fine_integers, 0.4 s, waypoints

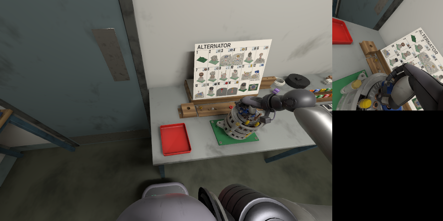R 397 -375 163, -2 -1 -100, 94 33 -2, 8, tips 14 24 90, 15 52 92, 6 37 55, -8 34 50. Base. Head -6 54. Camera 121 -10 613, 58 -6 -81, -10 -100 0
39735,-37511,16338,-18146,-25545,239,805,1422,2379,9015,1480,5195,9176,574,3692,5508,-815,3382,4998,0,0,0,-976,9489

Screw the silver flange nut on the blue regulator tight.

39975,-37497,16435,-9899,-29875,57,429,1422,2790,9016,1484,5215,9156,474,3692,6207,-815,3382,5596,2,1,2,-967,9482
